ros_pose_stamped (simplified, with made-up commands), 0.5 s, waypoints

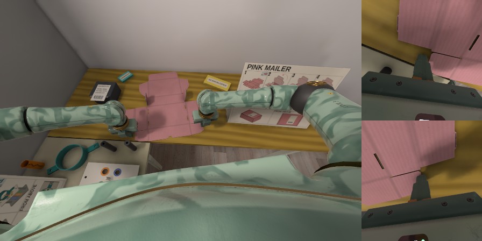R 388 -166 798, 0 -5 -100, 0 -100 5, 0. L 384 215 796, 0 5 -100, 0 -100 -5, 0. Base. Head -8 62. Camera 122 -9 1378, 47 -7 -88, -14 -99 0
right_pose: {position: {x: 0.3876, y: -0.1659, z: 0.7977}, orientation: {x: 1.000, y: 0.000, z: 0.002, w: 0.027}}
right_gripper: {position: 0.0000}
left_pose: {position: {x: 0.3837, y: 0.2147, z: 0.7963}, orientation: {x: -1.000, y: -0.002, z: 0.002, w: 0.026}}
left_gripper: {position: 0.0000}
base: {forward: 0.0000, left: 0.0000, turn_left: 0.000}
head: {pan: -0.141, tilt: 1.081}

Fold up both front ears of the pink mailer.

right_pose: {position: {x: 0.3876, y: -0.1659, z: 0.7877}, orientation: {x: 1.000, y: -0.005, z: 0.003, w: 0.025}}
left_pose: {position: {x: 0.3834, y: 0.1986, z: 0.7963}, orientation: {x: -1.000, y: -0.002, z: 0.001, w: 0.017}}
base: {forward: 0.0000, left: -0.0001, turn_left: 0.000}
